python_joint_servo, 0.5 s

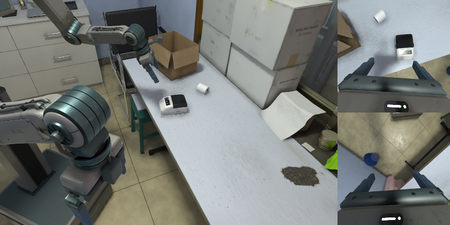R joints 47 0 67 0 -114 0, 724 -239 334, 0 0 -100, 0 100 0, 110. L joints 0 27 104 14 -81 28, 525 434 181, 37 19 -91, 38 -92 -3, 110. Torso joints 931. Camera 933 -411 762, -28 69 -66, 92 38 0
right.servo_j([0.822, 0.000, 1.169, -0.002, -1.990, -0.001])
right.gripper.move(0.110)
left.servo_j([-0.001, 0.466, 1.809, 0.246, -1.415, 0.487])
left.gripper.move(0.110)
torso.move(0.931)

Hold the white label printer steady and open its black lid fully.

right.servo_j([0.822, -0.001, 1.171, -0.003, -1.992, -0.001])
left.servo_j([0.018, 0.177, 1.629, -0.166, -1.129, 0.619])
